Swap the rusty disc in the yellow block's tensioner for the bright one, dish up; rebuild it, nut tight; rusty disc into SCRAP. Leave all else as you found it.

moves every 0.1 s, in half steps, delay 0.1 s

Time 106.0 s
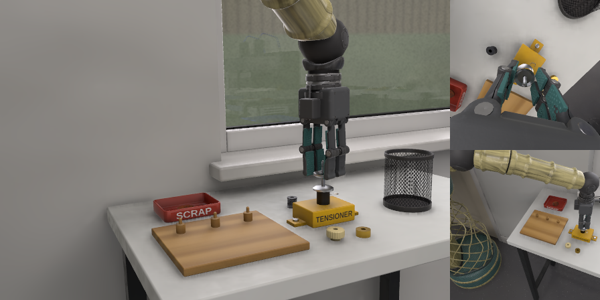C511 R544551460500600500562500422036e477444373

R497508501
R497508501
R498508499
R498508499
R498508499
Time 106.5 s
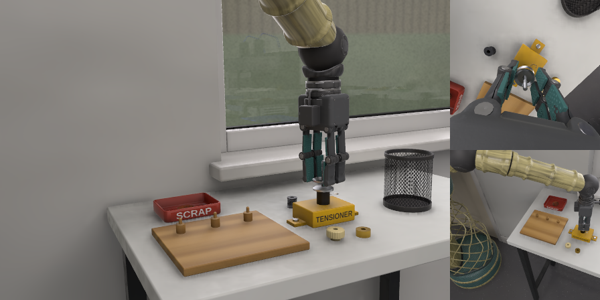C511 R544554460500600500562500422036e477445374

R498508499
hold
hold
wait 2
R497500501500500500510
hold
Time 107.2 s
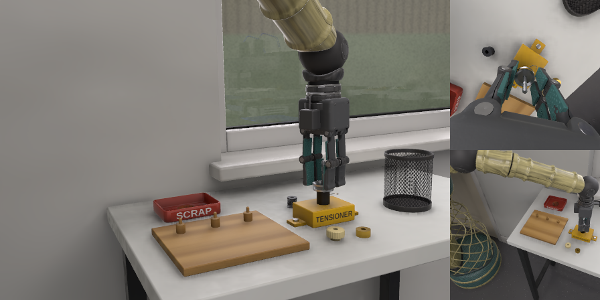C511 R544556460500600500562500422036e478446374

R498500499498500499511
hold
hold
hold
R497480501
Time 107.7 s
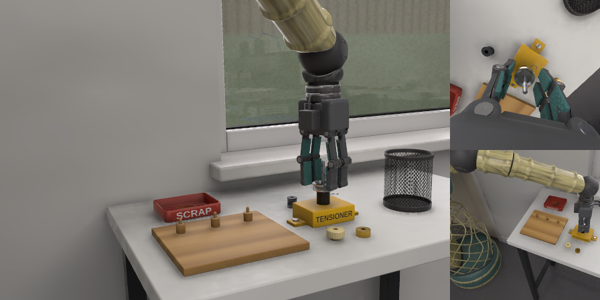C511 R544556460500600500562500422048e478446374

R500462500
R499436497
R501422490500500500488
R516442459
R534478425500500500500
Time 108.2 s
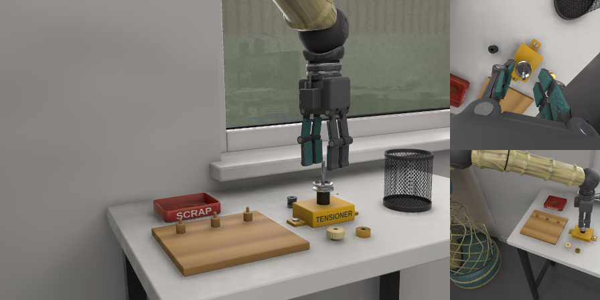C511 R544544459500600500563500422047e476440371

R544518411
R540544421
R529570442e523538466
R515584463
R505582479
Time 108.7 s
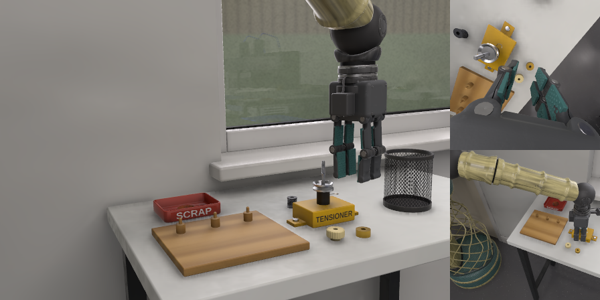C511 R555550441500600500563500422036e481443358

R499566491
R494542500
R491524501
R493508502
R493502502
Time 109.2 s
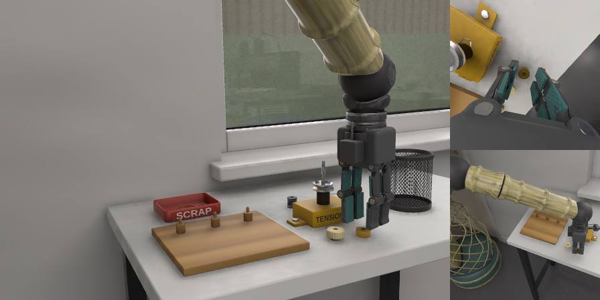C511 R556567437500600500562500422036e483450359

hold
hold
hold
hold
R498502499
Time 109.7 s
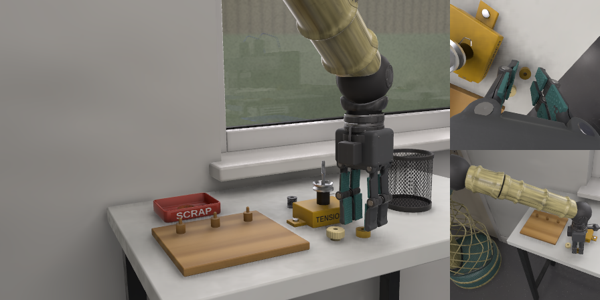C511 R556567437500600500562500422036e483449359

hold
R503506499
R503508497
R503508497
hold
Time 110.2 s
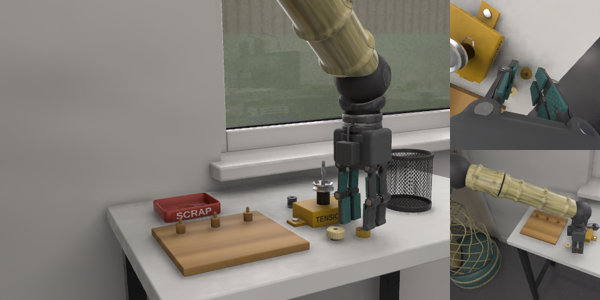C511 R555567438500600500562500422036e484452360

hold
hold
R500504500
R500508500
R499512502
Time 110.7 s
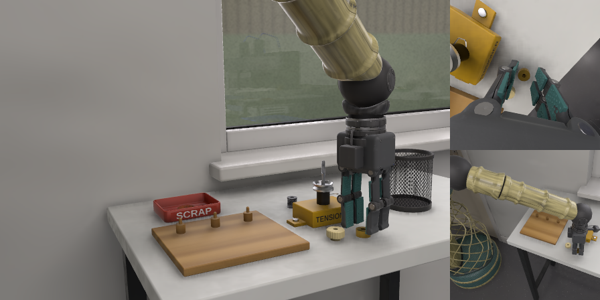C511 R557569437500600500562500422036e484453360

R497510501
R496506501
hold
hold
R496496501500500500482
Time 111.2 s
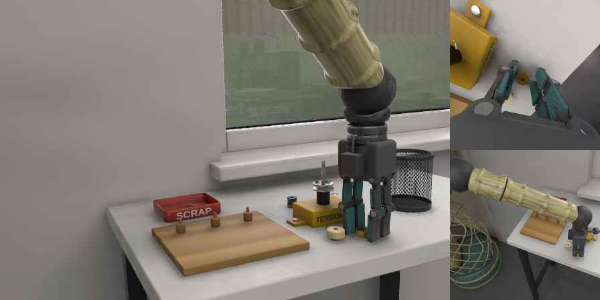C511 R557572437500600500562500422036e484454361

hold
hold
hold
hold
hold
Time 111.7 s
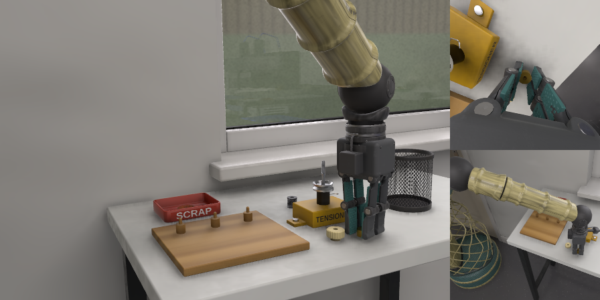C511 R556571437500600500562500422020e484454361

R500500500500500500496
hold
R501498498
hold
hold
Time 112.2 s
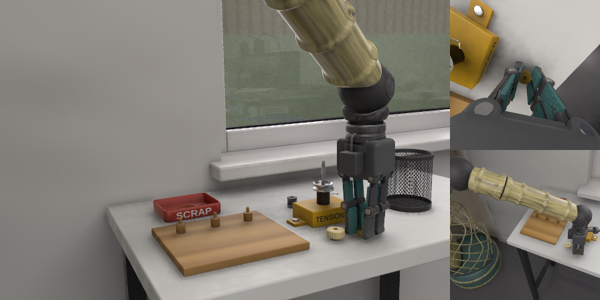C511 R557571437500600500562500422020e484455361

hold
hold
hold
hold
R497480501
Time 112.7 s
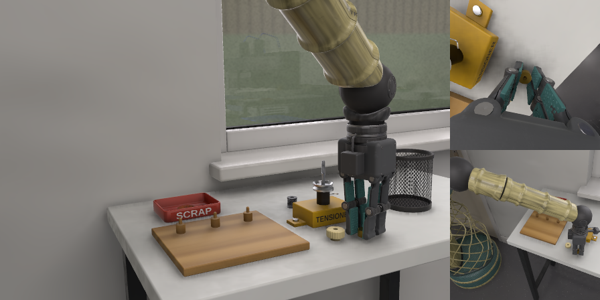C511 R557571437500600500562500422020e484454361

R497458501
R494432504
R490412509
R486400523
R477404534
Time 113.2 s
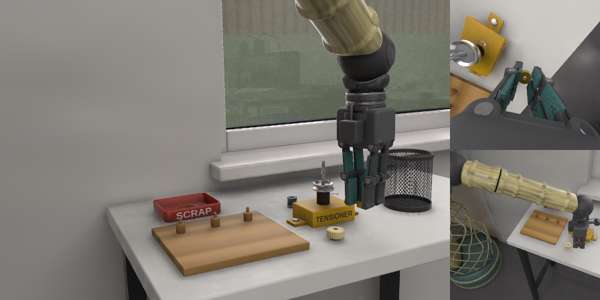C511 R556556439500600501562500422020e483447358

R466422556
R455442573
R454470577
R459492568
R473502548
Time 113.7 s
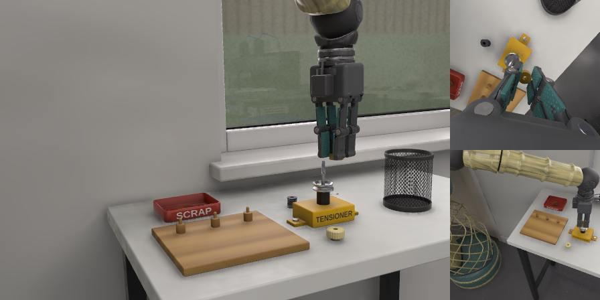C511 R547541455500600499563500422020e477437366

R486504527
R497506509
R505510498
R506510496502500501500
hold
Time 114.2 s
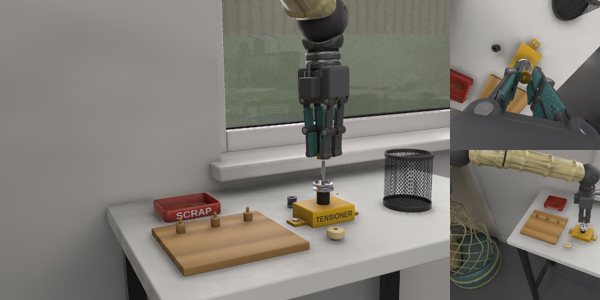C511 R544542460500600500562500422020e476439371

hold
hold
hold
hold
hold
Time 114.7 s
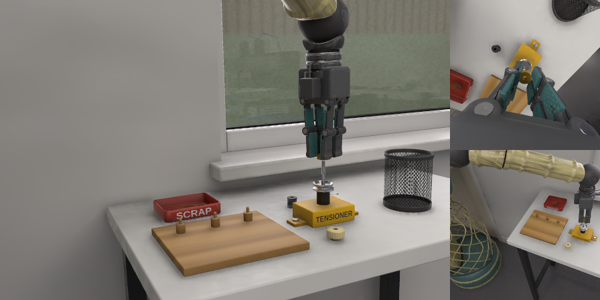C511 R544542460500600500563500422020e476438371

hold
hold
hold
hold
R498498499
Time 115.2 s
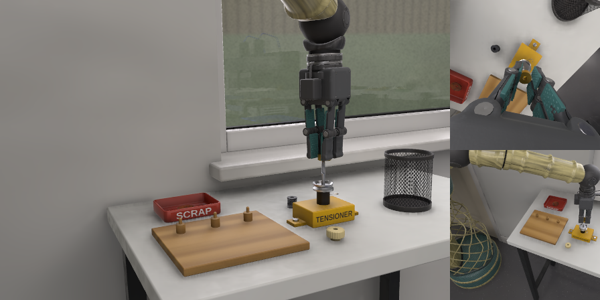C511 R544543460500600500562500422020e476439371

hold
hold
hold
hold
hold
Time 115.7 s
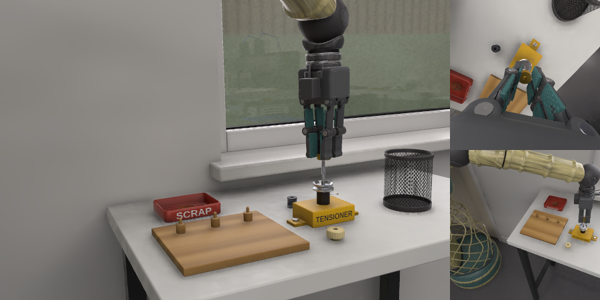C511 R544542460500600500563500422020e476439371

hold
hold
hold
hold
hold
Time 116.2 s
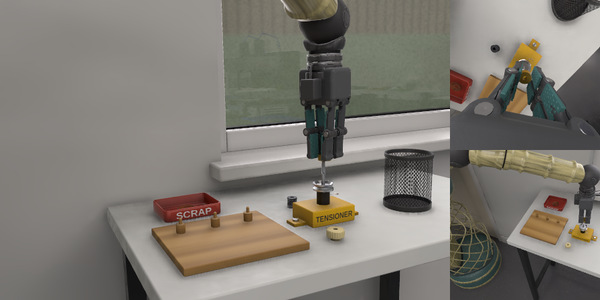C511 R544542460500600500563500422020e476440371

hold
R495496502
R492492504
hold
hold
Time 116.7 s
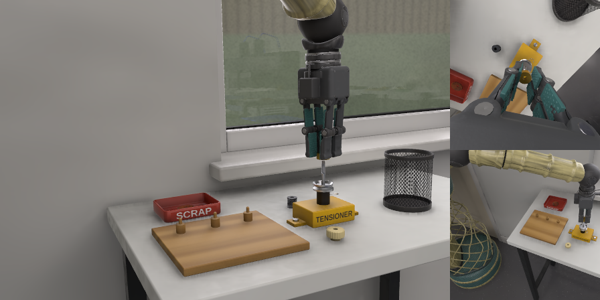C511 R544542460500600500563500422020e476439371

hold
hold
R498502499
R498506499
R498508499
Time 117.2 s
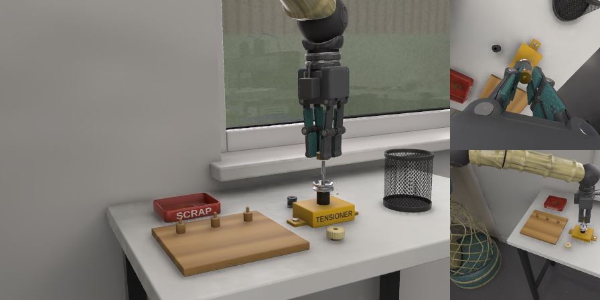C511 R544542460500600500563500422020e476439371

R499510502
R497510501
R498508499
R498508499
R498508499
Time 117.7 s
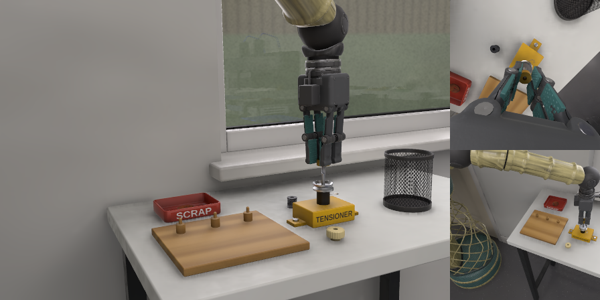C511 R544545460500600500563500422020e476440372

R497510501
R497510501
R498508499
R498508499
R498508499
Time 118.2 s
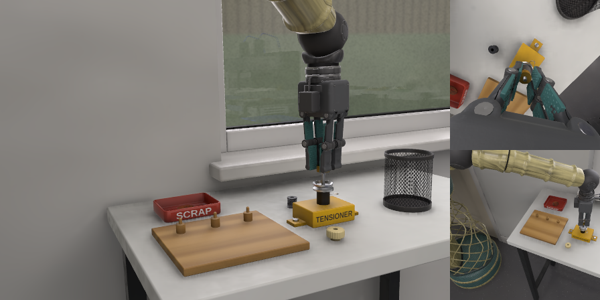C511 R544548460500600500563500422020e477442372

R497508501
R497508501
R498508499
R498508499
R498510499
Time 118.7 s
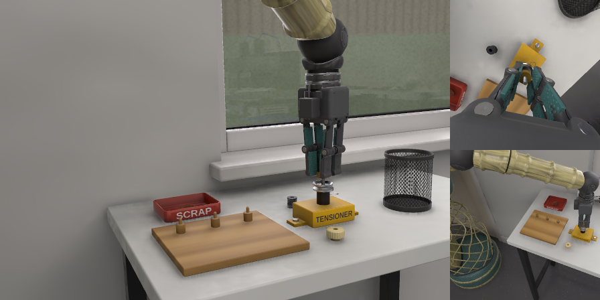C511 R544551460500600500563500422020e477443373

R498510499
R498510499
R497508501
R497508501
hold
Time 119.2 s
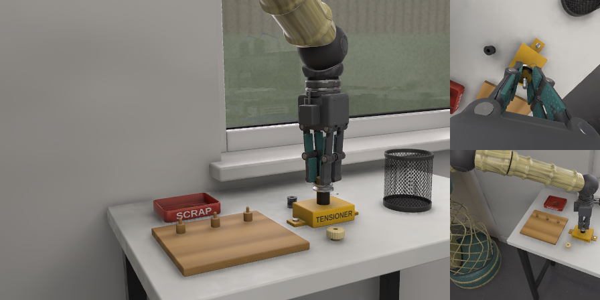C511 R544554460500600500563500422020e477445374

R498500499
hold
hold
R498500499500500500510
hold
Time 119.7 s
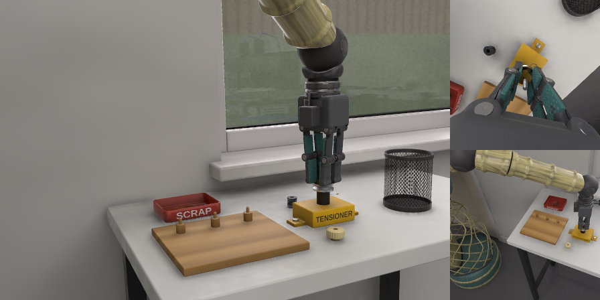C511 R544554460500600500563500422020e477445374

R498500499498500499515
hold
hold
hold
R497482501
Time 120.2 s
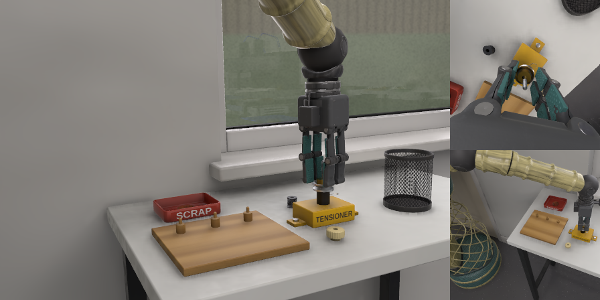C511 R544555460500600500562500422036e477445374

R497462501e499488485
R497438501e496476482
R495430502500500500497
R484442528500500500497
R470470551500500500500
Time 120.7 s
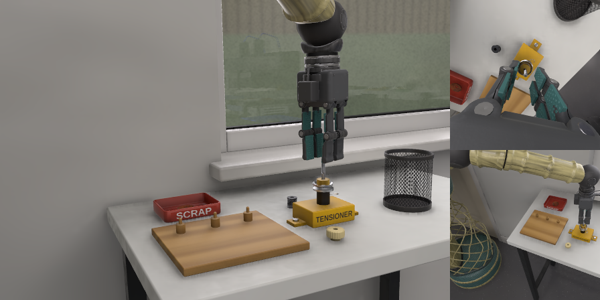C511 R543542461500600500563500422033e476440371

R464492568
R461508569
R464528562
R469544553
R480562533
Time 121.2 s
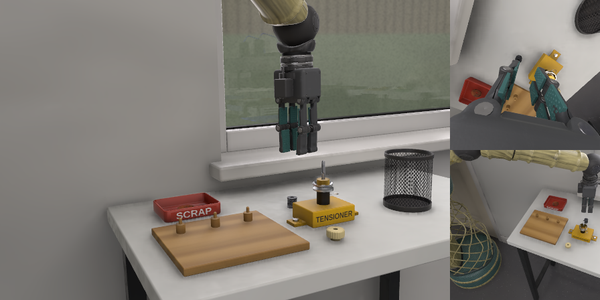C511 R534544477500600500563500422033e472441383

R490574516
R497574503
R498564499
R498544499
R498528499
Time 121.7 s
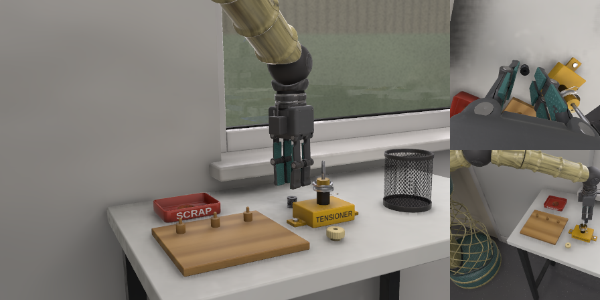C511 R532562481500600500563500422033e472450391

R498512499
R498506499
R498502499
hold
hold
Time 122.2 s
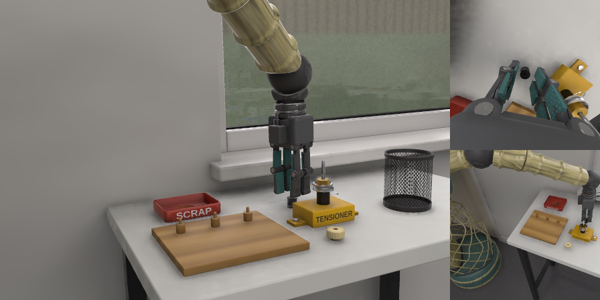C511 R532565481500600500563500422033e472453391

hold
R498506499
R498514499
R497518501
R499516502
R500514500
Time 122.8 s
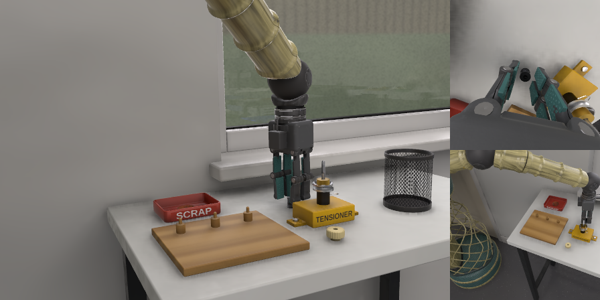C511 R532569481500600500562500422033e472454392

R498512499
R498508499
hold
hold
R498498499501500498482
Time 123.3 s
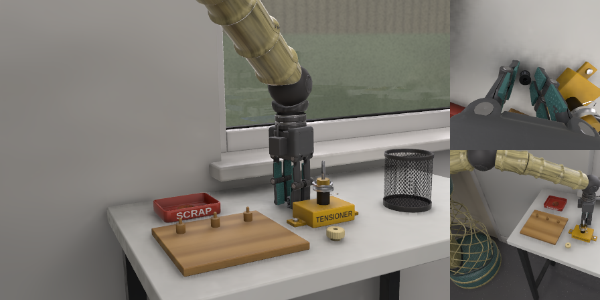C511 R532571481500600500562500422033e473456393

hold
R497498501500500500500
hold
hold
R498498499500500500497
R498498499500500500497
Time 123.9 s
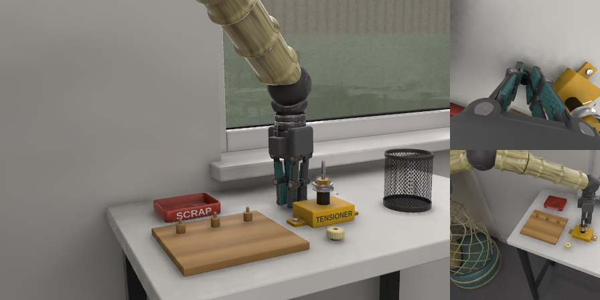C511 R532571481500600500562500422017e473456393

R498498499500500500497
hold
R500494500
R500478500
R498456499
R499432496
R501416492
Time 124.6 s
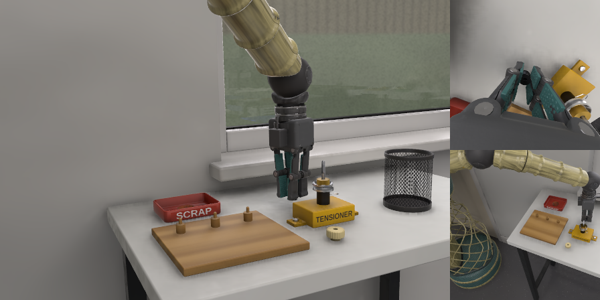C511 R532565481500600500563500422017e472453392

R505412485
R510414476
R520426460
R527440446
R535464436
